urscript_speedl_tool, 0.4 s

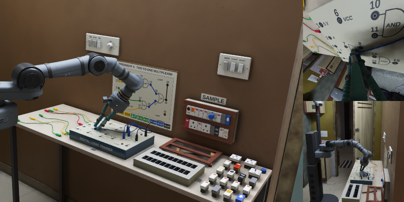R -224 612 1562, -57 82 4, 82 57 -6, 15. Base. Camera 682, 2 28 96, 100 -7 0

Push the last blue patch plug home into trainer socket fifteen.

speedl(in_tool([-0.005, -0.029, -0.051, -0.12, 0.02, 0.03]), a=5)
rq_move(255)
set_base([0.000, 0.000, 0.000])
